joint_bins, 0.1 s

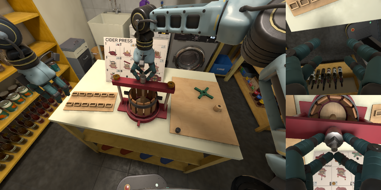R joints 121 9 -120 71 -52 80 150, 527 -36 1092, 0 1 -100, 18 98 1, 29, tips 19 -22 131, 19 24 132, -19 8 126, -19 -7 126. L joints 104 69 -85 112 -79 105 -70, 421 300 1105, 0 0 -100, -40 -91 0, 43, tips 19 30 131, 19 -30 131, -19 -29 131, -19 29 131. Torso joints 725. Base. Head -4 50. Camera 131 -4 1421, 64 -5 -77, -7 -100 0

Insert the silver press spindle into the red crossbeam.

124 127 134 126 123 132 87 98 128 126 128 128 129 128 128 133 130 128 123 130 128 128 128 128 128 128 128 99 128 128 128 128 128 128 128 128 128 128 128 128 128 128 128 128 128 128
